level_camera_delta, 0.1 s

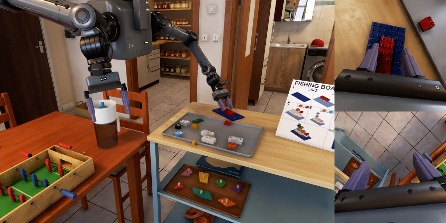R -180 283 678, 18 95 -25, -92 8 -38, 94. L 361 547 1370, 35 69 -64, -87 -1 -49, 50. Base. Camera 591, -1 38 93, 100 2 0

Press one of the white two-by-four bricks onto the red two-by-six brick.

R500500500 L490474479500505500527 B500500500
